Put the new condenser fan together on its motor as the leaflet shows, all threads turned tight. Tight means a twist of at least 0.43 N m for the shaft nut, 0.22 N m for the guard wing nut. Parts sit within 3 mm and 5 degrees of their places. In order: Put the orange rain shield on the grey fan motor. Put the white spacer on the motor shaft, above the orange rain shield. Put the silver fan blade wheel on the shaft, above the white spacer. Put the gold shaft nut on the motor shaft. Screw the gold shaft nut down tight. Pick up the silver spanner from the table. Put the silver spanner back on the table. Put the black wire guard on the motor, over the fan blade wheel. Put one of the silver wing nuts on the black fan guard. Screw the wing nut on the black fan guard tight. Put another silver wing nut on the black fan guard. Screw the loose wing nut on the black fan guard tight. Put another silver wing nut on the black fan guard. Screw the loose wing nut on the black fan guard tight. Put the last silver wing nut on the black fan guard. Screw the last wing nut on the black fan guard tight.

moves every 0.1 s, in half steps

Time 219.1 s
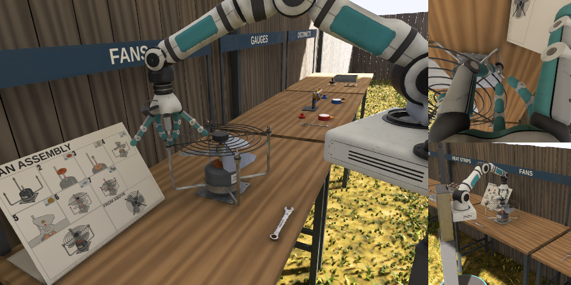C520 R456576471502600500481500598032t500476646i612464630m514519647r485519647l387463629e546480442

R513492498
R513480498
R509464496t500495501m501502500r499502500
R508452500t500493500m503505500r497504500
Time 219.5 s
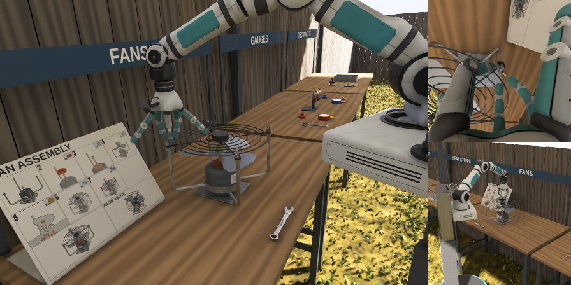C520 R457573470500600500483500598036t500471648i612464630m514520647r485520647l387463629e549475441

R508448500501500502500t500493499m505507500r495507500
R511440497506494516500t500493499m506509500r494509500
R519434493510488532500t500493499m507509500r493510500
R528434489515486542500t500492500m507510500r493510500
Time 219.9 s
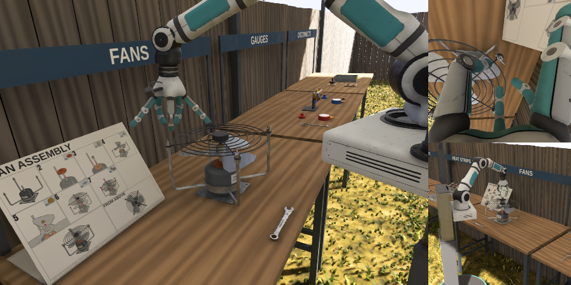C520 R459561470488599504479494598055t500463647i612464630m520528647r479528647l387463629e559464438

R532444489518484545500t500490500m507510500r493510500
R535454487520484545500t500489500m507510500r493510500
R539462486520484545500t500489500m507510500r493510500
R542468483522486546500t500489500m507509500r493509500
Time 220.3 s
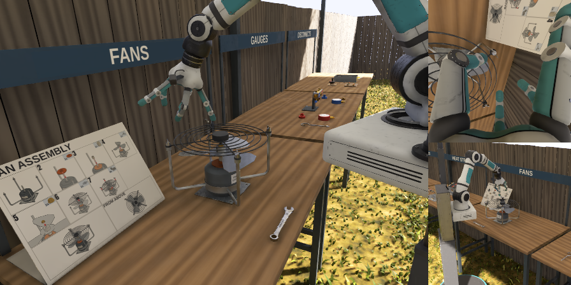C520 R465551468456588514474472592082t500450647i612464630m528540647r471540647l387463629e580449431

R547470482522486546500m505507500r495507500
R552474479523486544500
R555476483524490540500
R548482485520492533500
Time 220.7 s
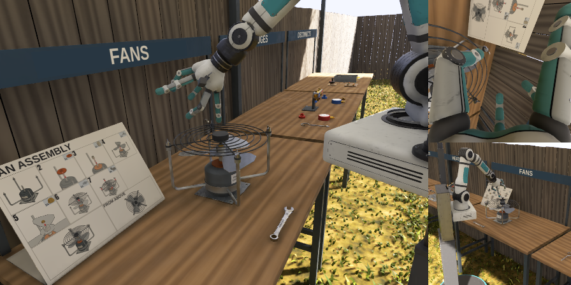C520 R474545464429567523478449583098t500443647i612464630m533546647r467546647l387463629e597442425

R535486487514494523500
R519494493
R507498498501500502500
hold
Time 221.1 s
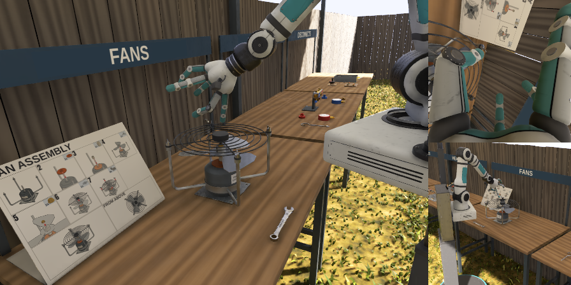C520 R478543462422557525482441579098t500443647i612464630m533546647r466546647l387463629e602441424

R504498501
hold
hold
hold
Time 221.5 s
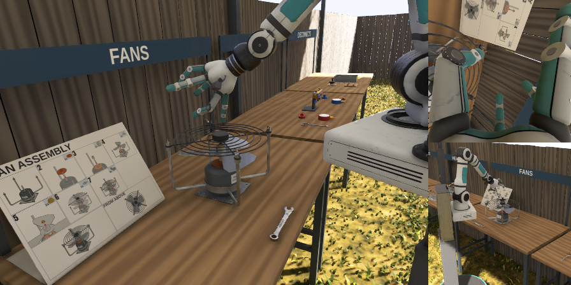C520 R479543462422558525482441579098t500443647i612464630m533546647r466546647l387463629e602441424

hold
R502498501
hold
hold
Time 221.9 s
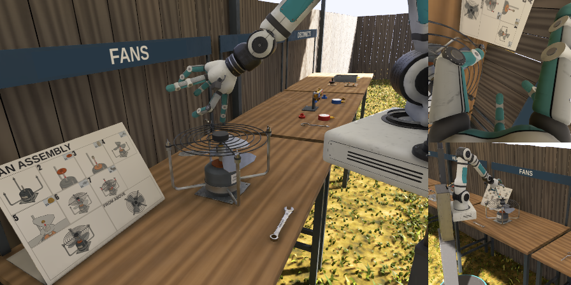C520 R479543462422558525482442579098t500443647i612464630m533546647r466546647l387463629e602441424

hold
hold
hold
hold
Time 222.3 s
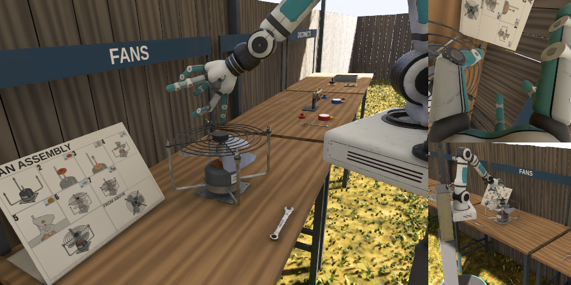C520 R479543462422558525482442579098t500443647i612464630m533546647r466546647l387463629e602441424

done
